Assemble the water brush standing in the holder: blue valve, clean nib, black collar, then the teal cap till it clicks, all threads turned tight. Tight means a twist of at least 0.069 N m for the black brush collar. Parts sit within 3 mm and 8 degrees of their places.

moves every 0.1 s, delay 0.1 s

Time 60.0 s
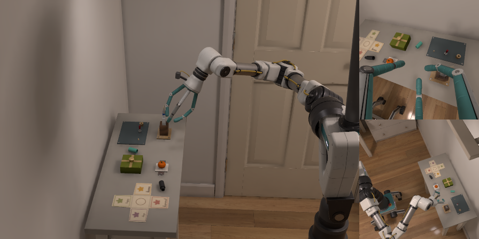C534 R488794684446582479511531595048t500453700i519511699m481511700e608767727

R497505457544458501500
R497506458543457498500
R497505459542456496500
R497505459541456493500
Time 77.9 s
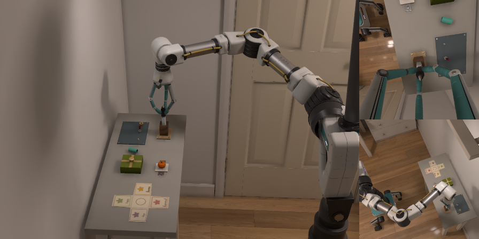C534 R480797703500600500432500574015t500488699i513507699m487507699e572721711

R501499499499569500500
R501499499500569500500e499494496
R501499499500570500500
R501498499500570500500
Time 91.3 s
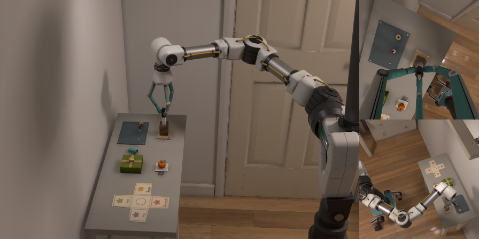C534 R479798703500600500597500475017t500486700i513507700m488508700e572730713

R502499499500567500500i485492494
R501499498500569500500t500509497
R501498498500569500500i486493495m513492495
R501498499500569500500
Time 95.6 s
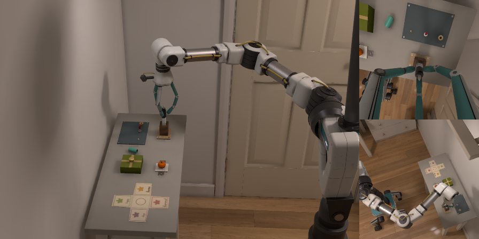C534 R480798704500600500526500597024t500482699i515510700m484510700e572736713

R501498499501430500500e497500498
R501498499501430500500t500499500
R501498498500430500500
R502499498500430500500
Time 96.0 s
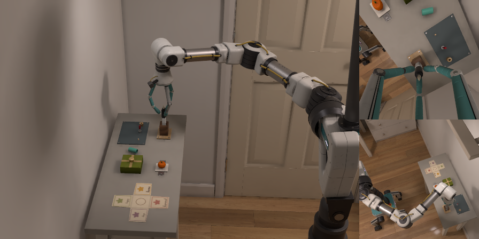C534 R479798704500600500449500586025t500481699i516510700m484510700e571736713

R501499499500430500500e498502499
R501499499500430500500
R501498499500430500500
R501498498500429500500e499501499
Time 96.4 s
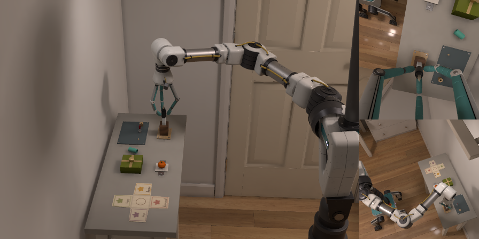C534 R479798704500600500403500524026t500481699i516510700m484510700e571737713

R501498499500429500500
R501498499500430501500
R502498499501430501500
R502499499501430500500e499501499
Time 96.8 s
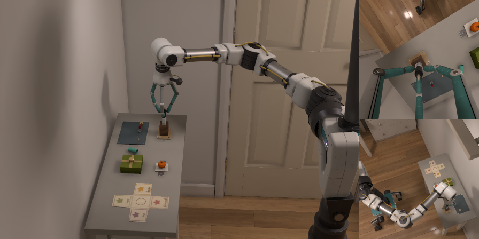C534 R479798703500600499415500447026t500481699i516510700m484510700e571737713

R501498499501430500500
R501498498500430500500
R501498498500430500500
R501499499500442500500e499502499
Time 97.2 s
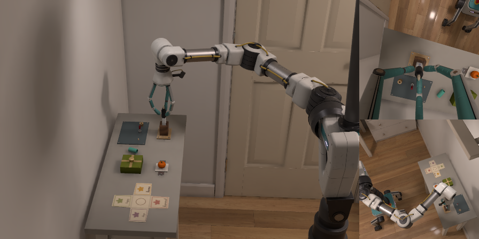C534 R479798703500600500479500402026t500481699i516510700m484510700e571737713

R501499499501463500500
hold
hold
hold
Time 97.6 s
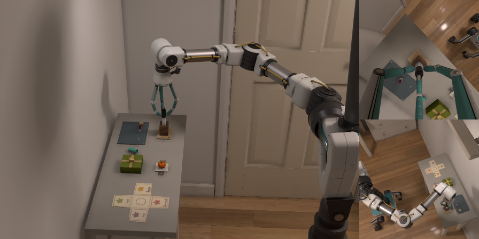C534 R479798703500600500520500402026t500481699i516510700m484510700e571738713

hold
R502498499500503500500t500503500i497497499m503498499
R502498499500507500500t500505500i495496499m505497499
R502498499500517500500i495497500m505497500
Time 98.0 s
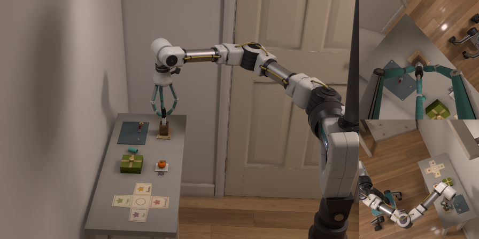C534 R480798703500600500520500402022t500482699i515509700m485509699e571738713

R501499499500527500500t500505500i496498500m504497500
R501499499500542500500t500502499i497499499m502498499
R501499499500553500500t500506497i492496496m507495496e500498499
R501499499500561500500t500510496i486493494m512492494
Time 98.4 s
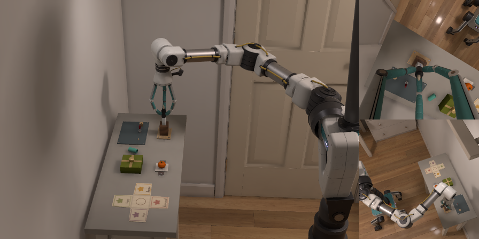C534 R480798703500600500494500400017t500485700i513507700m487508700e571738713

R501499499500564500500i487493495
R501498499500565500500
R501499498500565500500e499500499
R501498498500566501500
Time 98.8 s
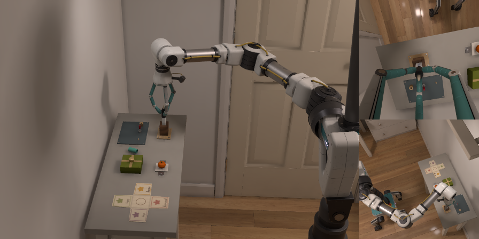C534 R480798704500600500424500435015t500486699i512507699m488507699e571737713

R501498498500566501500
R501499499500566500500e500498499
R501499499499562500500
R501498499500545500500
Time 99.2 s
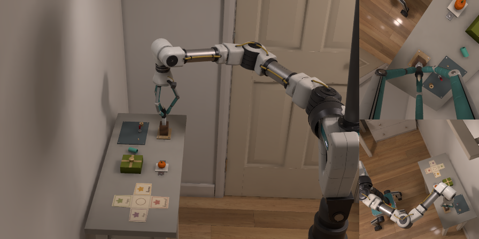C534 R480798703500600500400500495015t500486699i512507699m488507699e571737713

hold
hold
hold
hold
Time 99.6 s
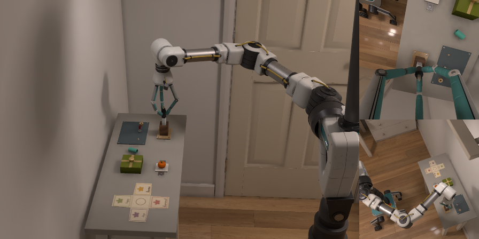C534 R479798703500600500406500533015t500486699i512506699m488507699e571736713

hold
R501499499500511500500t500510497i486493494m512492495
R501499499500522500500i485493494
R501499499500530500500m512491495
R501498499500533500500i485494495
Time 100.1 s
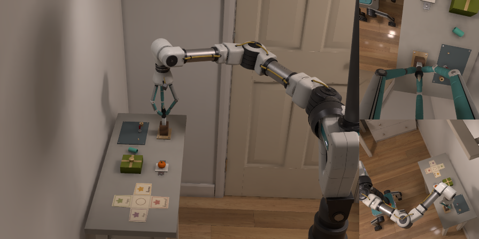C534 R479799704500600500409500542015t500486699i512506699m489508699e571737713

R501498498500533500500
R501498498500533500500
R501499499500533501500i484496494m511488495e500498500
R501499499500534501500i483498495m510487495
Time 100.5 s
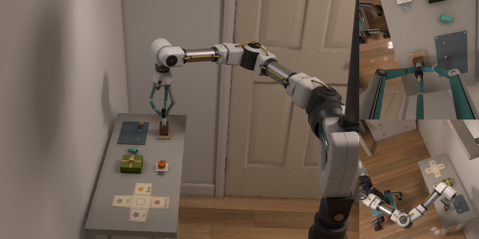C534 R479799703500600500428500569015t500486699i513504699m490509699e571737713

R502498499500534500500
R502499499500533500500i483499495m509485495
R501499499500526500500
R501499499500520500500i482500494m508484495
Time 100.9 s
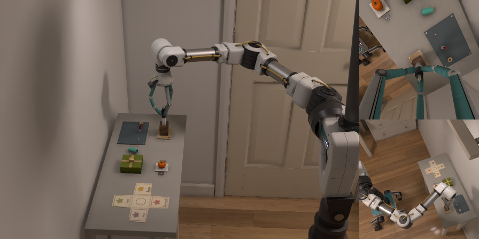C534 R480799703500600500463500593015t500486699i513504699m490510698e571736713

R501498499500495500500
Ri481501494m508483495
hold
hold
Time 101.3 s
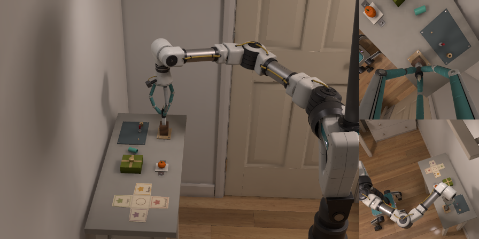C534 R479799704500600500471500596015t500486699i513504699m490509699e571737713

hold
R502499499500509500500
R502499499500517500500
R502499499500516500500
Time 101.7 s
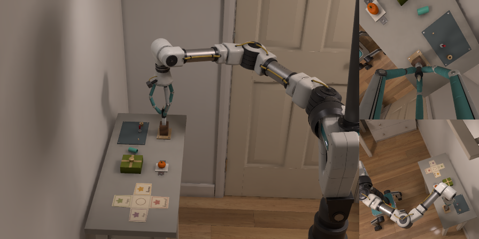C534 R479799704500600500468500595015t500486699i512506699m488508699e571737713

hold
Ri482501494m509483494
hold
hold
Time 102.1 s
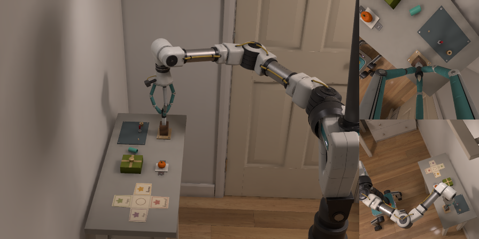C534 R480799704500600500480500598015t500486699i512505699m489508699e571737713

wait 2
Rt500497499i503502500m497502500
Ri503502499m497502499
Ri503502499
R501498498t500496500i504502500m496502500
Rt500494501i504503501m495502501
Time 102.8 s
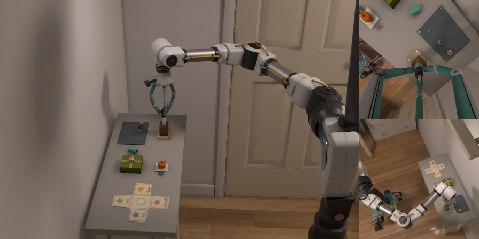C534 R480799704500600500481500598020t500483698i515507698m487509698e571737713

Rt500493501
Rt500492501i501502501
R501498499t500494501m499500501
Rt500496501
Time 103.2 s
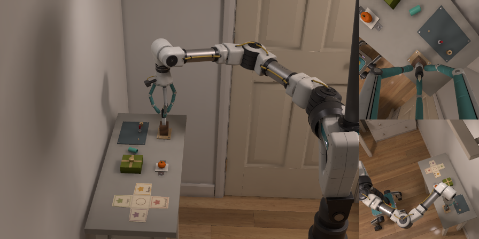C534 R480799703500600500481500598032t500475699i519510699m482511699e571737713

hold
hold
R501488499
R501476498
R500461497e496483494
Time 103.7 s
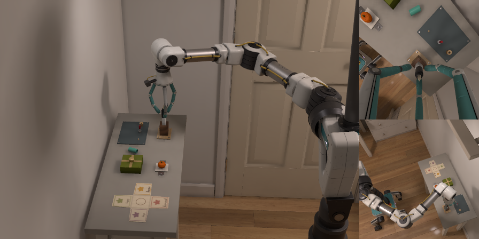C534 R480799704500600500481500598035t500471700i519511699m481511700e571737713

R498453495500498500500
R489457488501484500500
R481470480501467500500
R477488476501450500500
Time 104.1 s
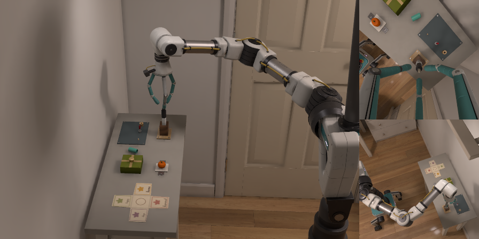C534 R478785702500600500477500597035t500471700i519511699m481511700e569731711

R477501476500440500500
R480509479500435500500e479504481
R483512481500433500500e481505483
R485514483500432500500e485506485
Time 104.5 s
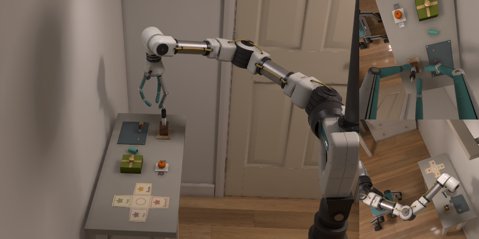C534 R471783695500600500425500566035t500471700i519511699m481511700e561730704

R486514484500431500500e485506485
R486513485500431501500
R486513485500432501500
R487513485500432501500
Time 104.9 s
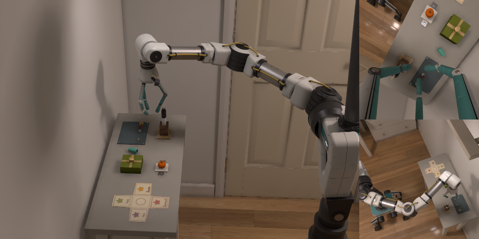C534 R465788690501600500400501494035t500471700i519511699m481511700e556732699

R487514485501432500500e486508484
R487514485501431500500e486506483
R487513486501432501500
R487513485500432501500
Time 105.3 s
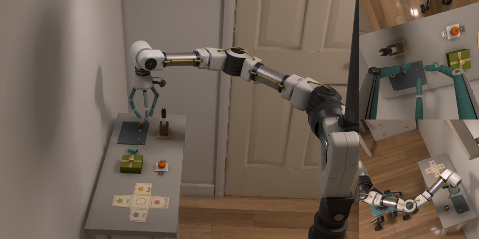C534 R460793685500600500433500426035t500471700i519511699m481511700e552734694

R487513486500432500500
R487515485500431500500e484508479
R486515484501431500500e483507477
R485517483501432501500e484508477
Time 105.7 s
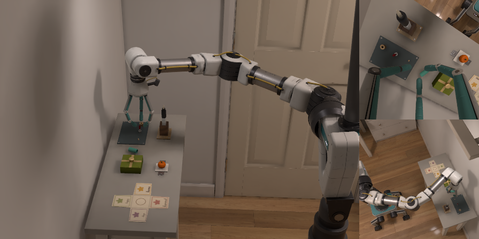C534 R455798681500600500505500400035t500471700i519511699m481511700e547737689

R484519482501433501500e483510474
R483522482500437500500e483512469
R484523482500444500500e482513467
R488522486500462500500
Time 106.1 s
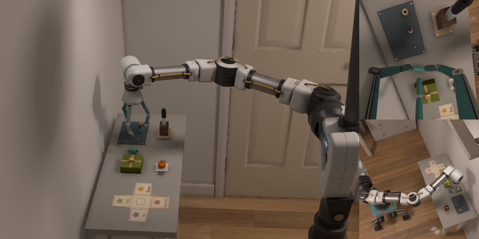C534 R451804676500600500566500425035t500471700i519511699m481511700e542739681

R494520491500479501500
R498513496
R501506498
hold
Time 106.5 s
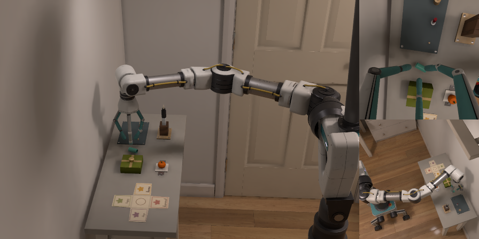C534 R446812672500600500591500459035t500471700i519511699m481511700e539743676

hold
hold
hold
R502505499
R502511499
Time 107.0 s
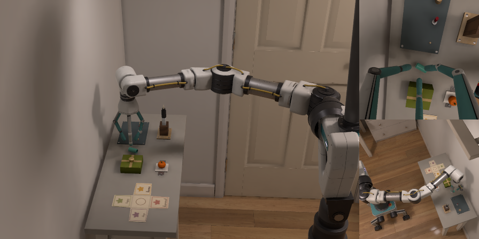C534 R446813672500600500591500459035t500471700i519511699m481511700e539743676

R502517499
R502519499
R502519499
R502517499
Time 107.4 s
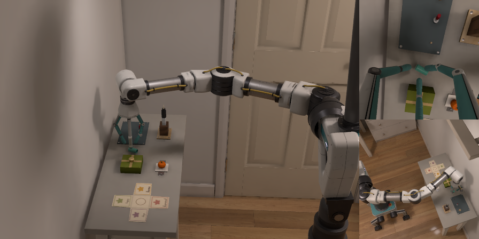C534 R446818672500600500591500459035t500471700i519511699m481511700e539746676

R502513499
R502510499
hold
hold
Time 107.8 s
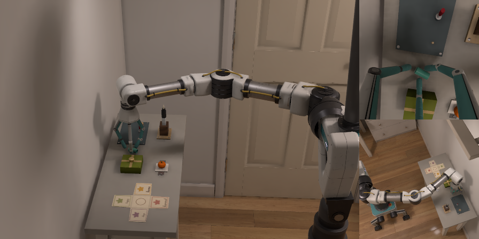C534 R446823672500600500591500459035t500471700i519511699m481511700e539748676

hold
hold
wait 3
R503499499
hold
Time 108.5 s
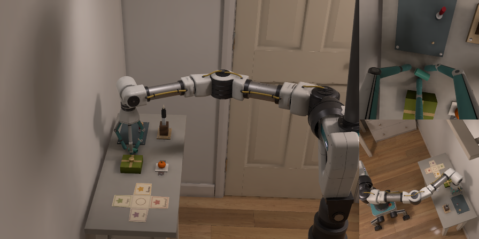C534 R446824672500600500591500459035t500471700i519511699m481511700e539749676

hold
R502498499
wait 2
Ri498499501m502498501
hold
Ri498499501m503498500
